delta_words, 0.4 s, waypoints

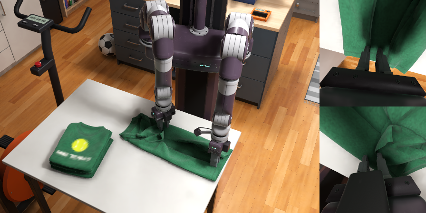R -1 1151 1078, -1 100 6, -87 2 -49, 24. L 211 1160 881, -5 98 -17, 46 18 87, 19. Base. Camera 1984, -1 69 72, 100 1 0

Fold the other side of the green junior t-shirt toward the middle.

R right 25 up 22 away 11 tipnear 2 cw 3 L right 9 up 22 away 13 tipaway 4 ccw 3 tipright 1 B500500500
